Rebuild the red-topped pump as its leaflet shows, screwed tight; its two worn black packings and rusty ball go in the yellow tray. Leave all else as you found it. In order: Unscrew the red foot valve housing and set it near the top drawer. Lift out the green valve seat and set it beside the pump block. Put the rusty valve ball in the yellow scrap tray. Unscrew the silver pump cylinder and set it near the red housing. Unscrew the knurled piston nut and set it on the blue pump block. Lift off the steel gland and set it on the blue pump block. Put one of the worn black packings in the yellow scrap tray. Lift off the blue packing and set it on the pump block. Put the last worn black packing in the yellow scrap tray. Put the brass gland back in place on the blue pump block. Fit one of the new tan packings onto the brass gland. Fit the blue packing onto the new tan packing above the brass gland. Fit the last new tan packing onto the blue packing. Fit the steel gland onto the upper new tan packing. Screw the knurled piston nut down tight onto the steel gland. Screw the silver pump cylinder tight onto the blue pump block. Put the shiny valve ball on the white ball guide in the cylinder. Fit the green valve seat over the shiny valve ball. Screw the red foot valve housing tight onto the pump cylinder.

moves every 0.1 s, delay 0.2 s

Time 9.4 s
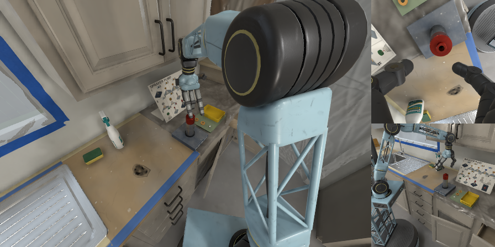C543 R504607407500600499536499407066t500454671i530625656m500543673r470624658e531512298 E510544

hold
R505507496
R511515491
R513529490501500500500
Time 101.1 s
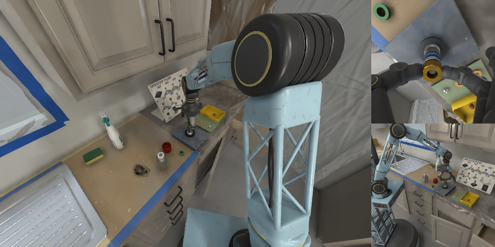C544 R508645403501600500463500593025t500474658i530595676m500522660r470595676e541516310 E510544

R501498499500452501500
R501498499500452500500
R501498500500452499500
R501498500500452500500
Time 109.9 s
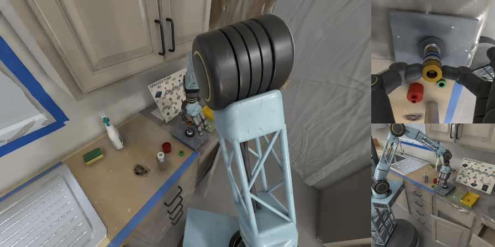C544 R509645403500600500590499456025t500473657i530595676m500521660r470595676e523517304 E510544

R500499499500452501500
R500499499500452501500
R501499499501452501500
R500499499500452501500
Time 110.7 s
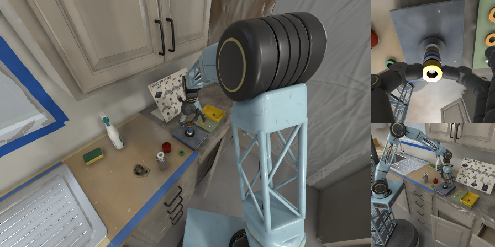C544 R509645403501600501563499578025t500473658i530594676m500521660r470595676e534516307 E510544

R501499499499453501500
R501499499500452501500
R501499499500452500500e510500502
R501499499500452500500
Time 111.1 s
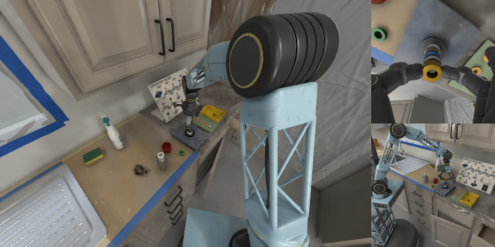C544 R508645403501600500502500600025t500473658i530594677m500522660r470595676e539515309 E510544

R501499499499452500500
R501498499499452500500
R501498499499452500500
R501498499499453500500
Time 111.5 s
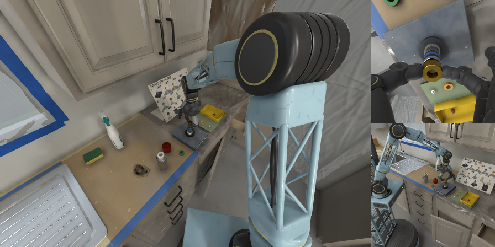C544 R508644403500600501439500579025t500474658i530594677m500522660r470595676e543515310 E510544

R501499499499453500500
R501498499500452500500
R501498499500452500500
R501498499500452500500
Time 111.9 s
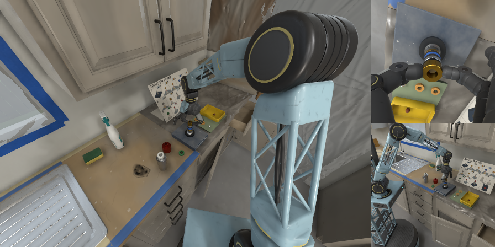C544 R508644403500600501403500526025t500474658i530594677m500522660r470595676e548516312 E510544

R501497499500452499500
R501496499500452499500
R501496499500452499500
R500496499500452500500
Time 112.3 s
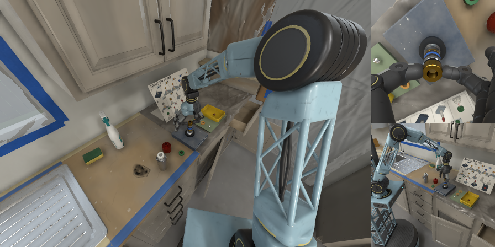C544 R508644403500600501408500460025t500474658i530594677m500522660r470595676e554516313 E510544

R500495499500451500500
R500495499500450500500e512501503
R500495499501450500500
R500495499501450500500
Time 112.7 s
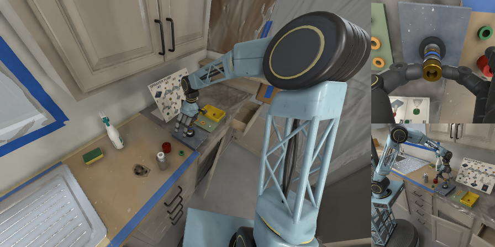C544 R508644402500600500454500411025t500473658i530594677m500521661r470595676e560518316 E510544

R502499500500450499500
R502501501500451500500
R500500500500461500500
R501500499500473500500e516506507
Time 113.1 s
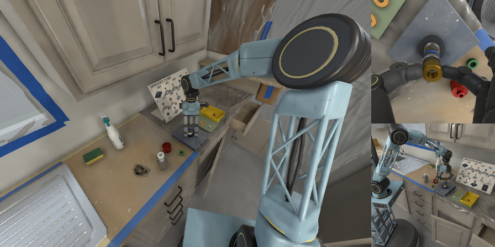C544 R509643403501600500522500402024t500474658i530594677m500522660r470595676e566520318 E510544

R500500499500481500500e526512513
R501501500500484500500e541521520
R501500500500484500500e550529525
R501499500500486501500e547531524
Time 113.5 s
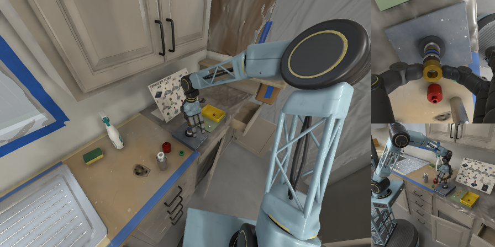C543 R509643402501600500557500418024t500474658i530594677m500522660r470595676e576524323 E510544

R500498501500491501500
Re511509506
hold
hold
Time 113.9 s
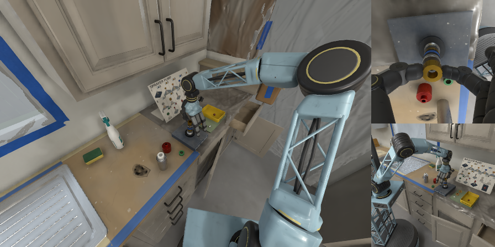C544 R509643403500600500570500428024t500474658i530594677m500522660r470595676e588532329 E510544

hold
hold
R500495499500501500500e502501500
R500490499500503500500e506502500
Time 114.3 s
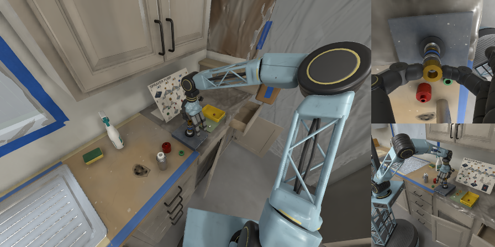C543 R509643403500600500570500428024t500474658i530594677m500522660r470595676e588533330 E510544

R501485496500510500500e507500497
R501485492500519500500e500492490
R501489486499532500500
R501495481499543500500
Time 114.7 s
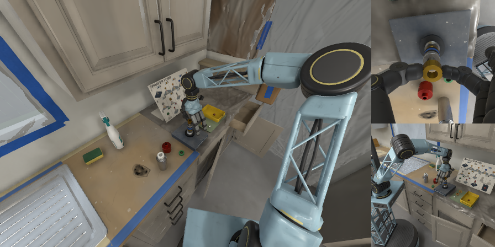C544 R509639402500600500563500422024t500474658i530594677m500522660r470595676e590532328 E510544

R501500478499549500500
R502502479500550499500
R502509479500549499500
R502519480500548500500
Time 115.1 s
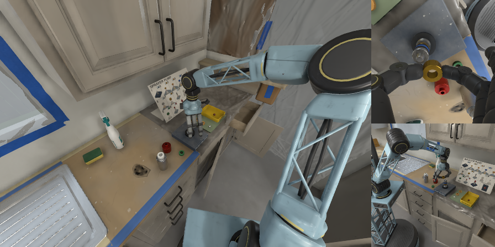C544 R510638394500600500508500400024t500474658i530594677m500522660r470595676e583522317 E510544

R503529481500546500500
R503539482500543500500
R501546484499536500500
R501546489500524500500e485506514
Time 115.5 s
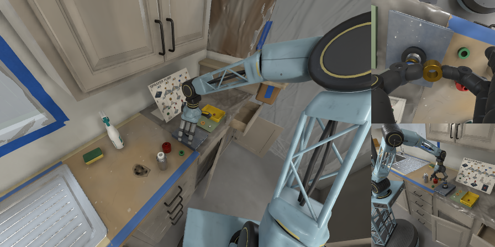C543 R511646387501600500446500416024t500474658i530594677m500522660r470595676e574517312 E510544

R501538495500513500500e489507516
R500527497
R500517499500501500500t500513493m500477488
R501509500t500502499m500495499
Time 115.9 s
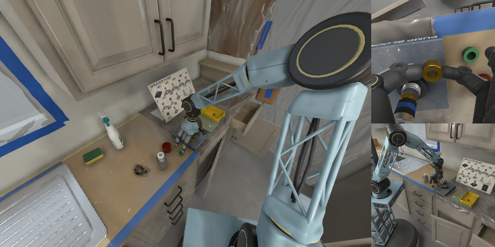C543 R511663383501600500423500437024t500474658i530594677m500522660r470595676e569520318 E510544

Rt500499500m500499500
R500501500m500500499
Rt500500499
Rt500500499m500500499
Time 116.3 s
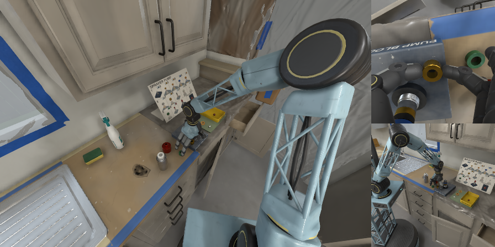C543 R511667383501600500423500437028t500472658i530594677m500523661r470595676e569521319 E510544

Rt500497500m500503500
Rt500493500i500514493m500509500r500513493
Rt500492500i500520489m500510499r500517491
R500499500t500496500i500523486m500506499r500517490
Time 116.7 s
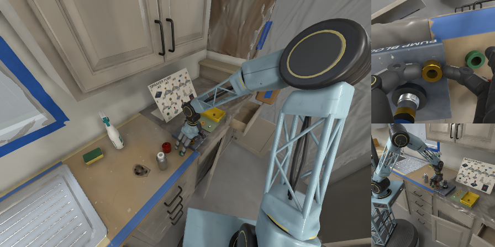C543 R511667383500600500423500437032t500470658i530595676m500525661r470595676e569521319 E510544

R500495500t500500501i500515489m500501499r500515489
R500488500t500499500i500512490m500499500r500514489
R500475503500503500500t500502500m500497500
R500463506500507500500t500503500
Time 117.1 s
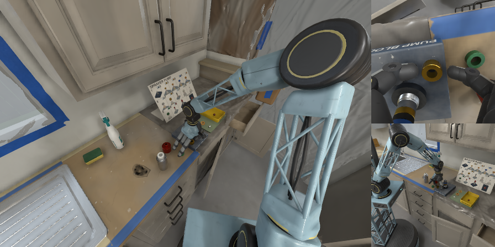C544 R511666383500600500423500437044t500465658i530618662m500532660r470616663e569520318 E510544

R498455516500517500500
R496453527500528500500t500503500i500503497m500498500
R494460537499538500500t500501500i500504496m500500501
R494469541499542500500
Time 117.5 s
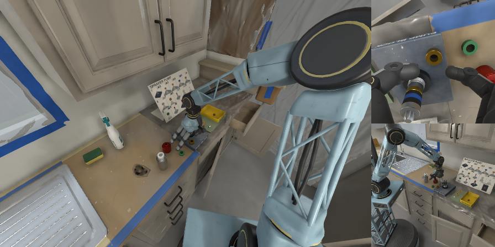C543 R510651387500600500414500450039t500467658i530622660m500530660r470624657e567516311 E510544

R496482534500535500500m500501500
R497492523500524500500
R499499511500512499500
hold
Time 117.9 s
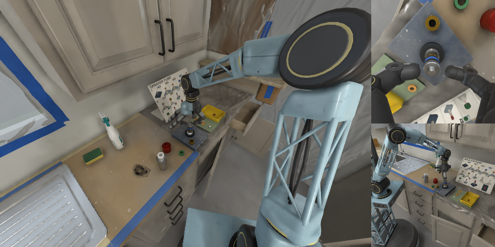C544 R508640401500600500400500498038t500468658i530621660m500530660r470624657e563517315 E510544

hold
R500499499501500500500
hold
R500500500
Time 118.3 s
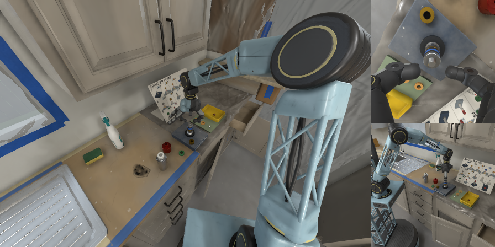C543 R508640403501600499400501505038t500468658i530621660m500530660r470624657e562518316 E510544

R501503500
R501509501
R501514501500500501500
R500516500
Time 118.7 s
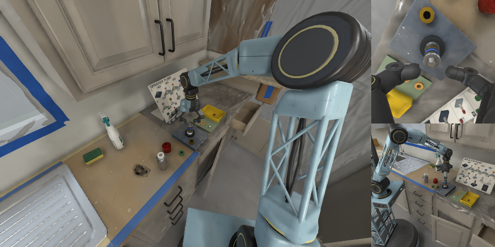C543 R508641403501600500400501505038t500468658i530621660m500530660r470624657e562518316 E510544

R500514500t500503500i500503497m500497500
R500509499t500505500m500495500
R500504500m500495500
Rt500504500i500504496m500495500
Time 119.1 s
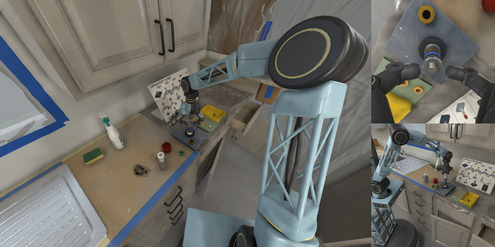C543 R508646403500600500400500505036t500469658i530621660m500529660r470624657e562520319 E510544

R500500500t500503500m500495500
Rm500495500
Rt500498500m500495500
Rt500500499i500504496m500497499r500500501
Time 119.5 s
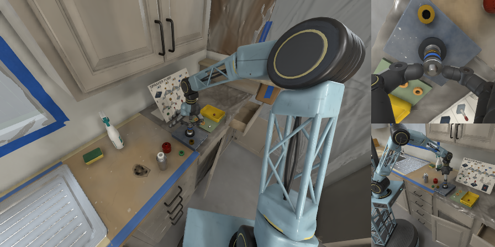C544 R508647403500600500400500505026t500473658i530620661m500523660r470624657e562520319 E510544

Rt500503498i500501499m500494497r500495504
Rt500506497i500497503m500492495r500493506
R500497500i500494505r500492506
R500492500t500508497i500493505m500490495r500492506
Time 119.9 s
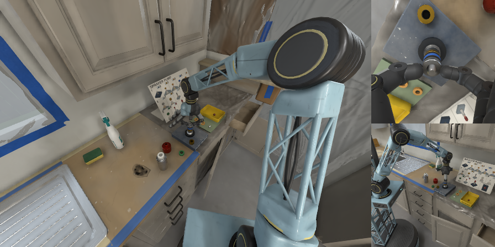C543 R508647403500600500400500505026t500472658i530618663m500521660r470620661e562520319 E510544

R500483500i500493505m500490496r500492506
R500475499r500492505
R496472499500504500500t500507497i500495503r500492505
R490475500500509500500i500495503r500492505
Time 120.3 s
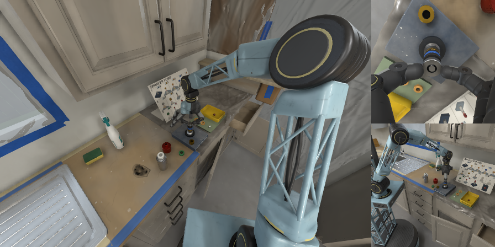C544 R508641403500600500400500505025t500473658i530610669m500522660r470611668e562518316 E510544

R476488500500520500500i500495503m500489495r500492505
R464504500499530500500i500495503r500492504
R457522500499535500500r500492504
R460535500500533500500
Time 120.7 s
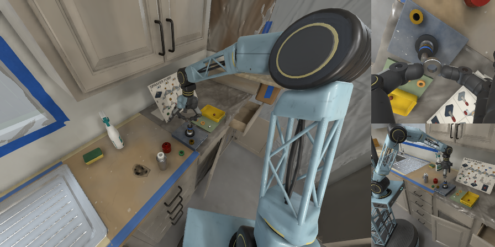C543 R500636403500600500405499530025t500473658i530604672m500522661r470601673e557517315 E510544

R472543500500524500500
R484546500500514500500
R494545500
R498540500501502501500e498514517
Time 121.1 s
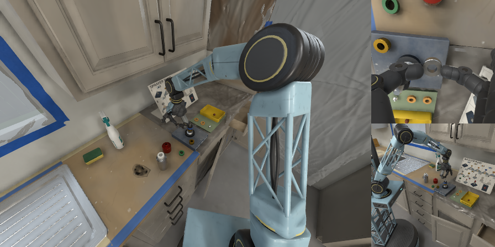C543 R488652403500600499421501561025t500473658i530602673m500522661r470596676e547523324 E510544

R500528499
R501518499t500506498i500499500m500491496r500499500
R501509500t500502499m500496498
R500505500t500499500i500501500m500501500r500501500
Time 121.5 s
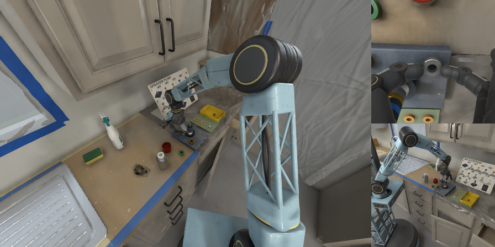C544 R487664403500600500422500563025t500473658i530602674m500522661r470595676e546528329 E510544

R500502500r500501500
Rt500499500
Rt500498500m500502500
Rt500496500i500506496m500505500r500511494
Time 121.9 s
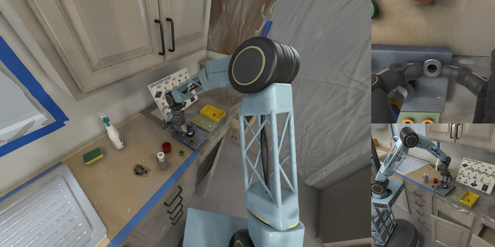C543 R487665403499600500422499562027t500473658i530603673m500522660r470596676e546528330 E510544

Rt500495500i500507495m500507500r500517490
Rt500497500i500515489r500517490
Ri500511492r500516489
R500496500i500512491r500513490
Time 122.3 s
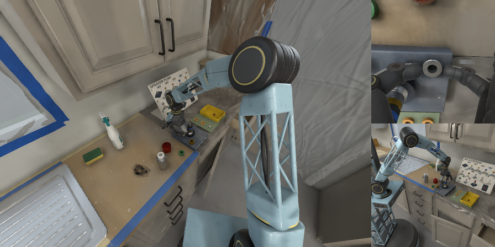C543 R487665403499600500422499562037t500469658i530610668m500529661r470611668e546528330 E510544

R500489500i500509493
R501476500t500498500m500502500r500505496
R501461500500499500500i500503497r500503498
R507451500500496500500
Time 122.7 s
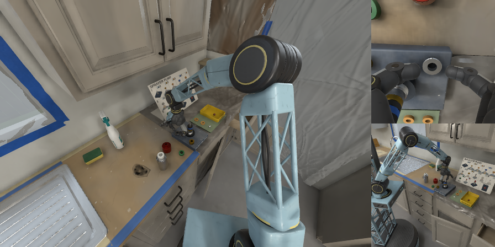C544 R487661403499600500422499562039t500468658i530623659m500530661r470623658e546526328 E510544

R517448500501491500500i500503497
R531456500501483501500m500500499
R543470500501476502500r500501499
R546487501500475503500i500504496
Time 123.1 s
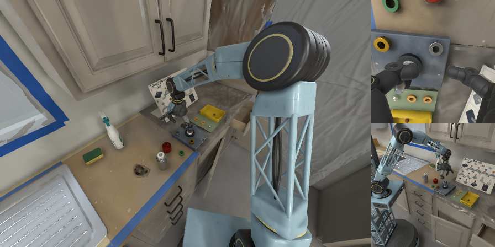C543 R493642403499600502415498552041t500467658i530622660m500531660r470623658e552519318 E510544

R537500501500480502500
R522506500500487501500r500502498
R508505500i500503497
hold
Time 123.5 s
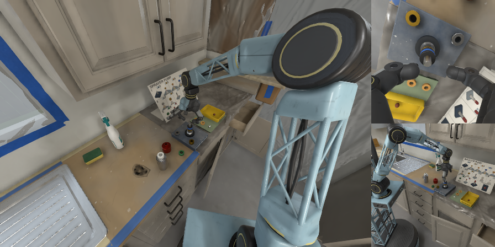C543 R507639403495600501404495526041t500466658i530622660m500531660r470623659e562517314 E510544

R500501500i500503497
hold
hold
R501505500i500503497
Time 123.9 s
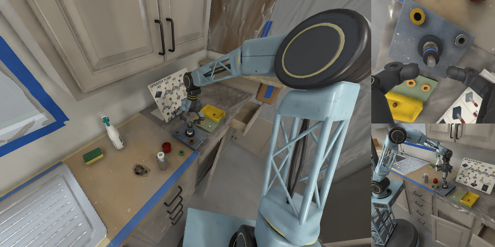C543 R508640403495600501403495525041t500466658i530621660m500531660r470623659e563517314 E510544

R501511499
R500521500
R500526500i500503497
R500524500
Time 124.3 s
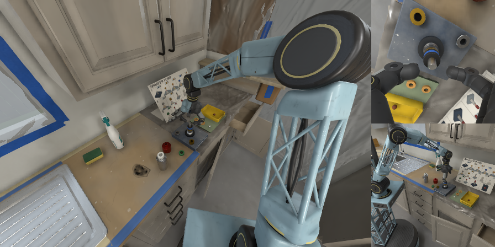C543 R508644403495600501403495525041t500466658i530620661m500531660r470623659e562518316 E510544

R500517500t500502500i500505495m500499500r500502498
R500510499t500506500m500495500
R500505500
Rm500495500
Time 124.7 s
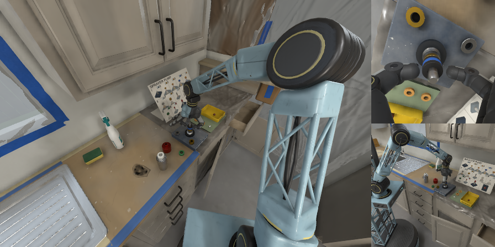C543 R508652403495600501403495525038t500468658i530619662m500530660r470622659e562520320 E510544

R500500500t500499500m500495500
Rt500498500m500495500
Rt500501498i500505495m500496498
Rt500511495i500502498m500484492r500499500
Rt500519490i500499501m500472483r500496503
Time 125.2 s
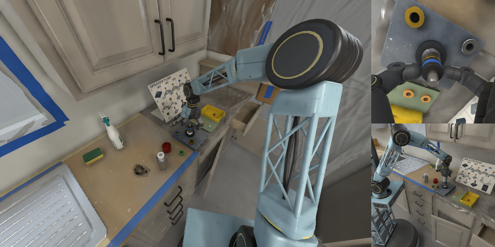C543 R508653403495600501403495525031t500470658i530619662m500524660r470622660e562520320 E510544

Rt500521489i500496504m500469480r500493505
Rt500522489i500494504m500468480r500494504
Rt500522489i500494504r500497502
R501498500i500492505m500467480r500499500
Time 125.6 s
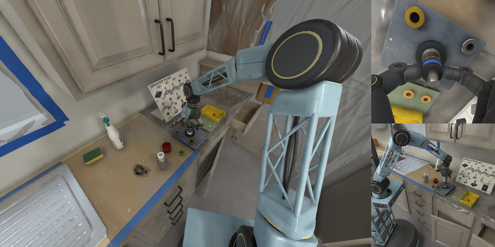C544 R508653403496600501403495525026t500473657i530614666m500523659r470610669e562520320 E510544

Ri500492505
Ri500492505m500467479r500502498
Ri500493504
R500499500
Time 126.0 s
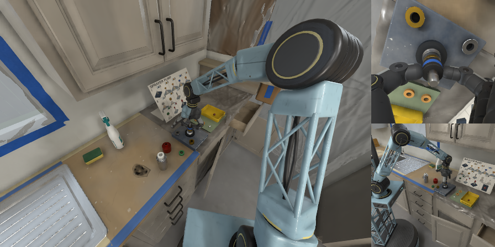C544 R508653403496600501403495525026t500473657i530605672m500523659r470603673e562520320 E510544

hold
R500497500i500497501
R500494500
R500487500i500497501
R500479499i500496501m500467478
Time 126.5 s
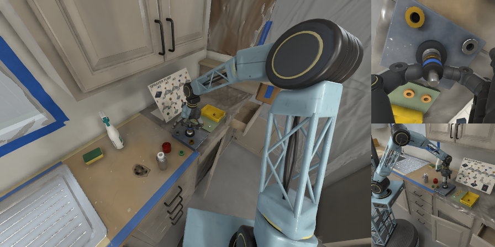C544 R508652403496600501403495525026t500473658i530599675m500523660r470602674e562520319 E510544

R501473500
R501474501
R505476506500499500500
R511483515500498500500
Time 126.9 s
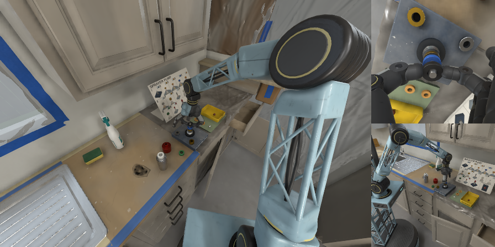C543 R508646403495600501403495525026t500473658i530594676m500522660r470602674e562518316 E510544

R520494527500496501500
R528504540500494502500
R534505548500493502500
R537503553501492502500
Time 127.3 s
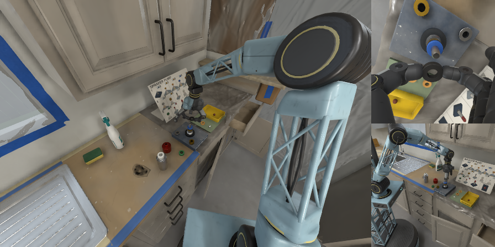C543 R513640411495600501402494521026t500474657i530594676m500522659r470602674e566520319 E510544

R538505555501492502500e525530535
R539510555501492503500
R539518556501492503500
R538524556501492503500
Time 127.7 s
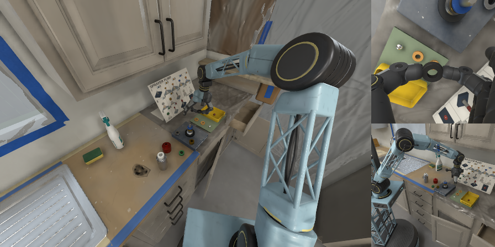C543 R528642432492600501401492510026t500474657i530594676m500522659r470602674e576533334 E510544

R536527552501492502500
R533527547501493502500
R525523538501494501500
R517516526501496501500
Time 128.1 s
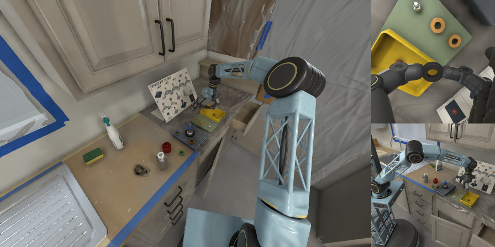C544 R543651453487599499401487499026t500474657i530594676m500522659r470602674e582551349 E510544

R509509514
R504503505
hold
hold
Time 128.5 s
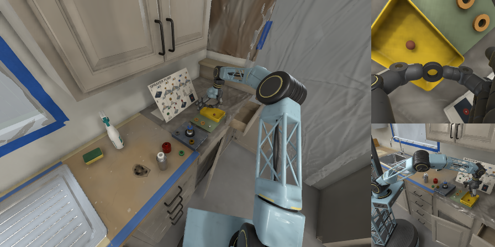C544 R549657463486599498401486494026t500474657i530594676m500522659r470602674e583560355 E510544

R500500500501500500500
hold
hold
R499505500
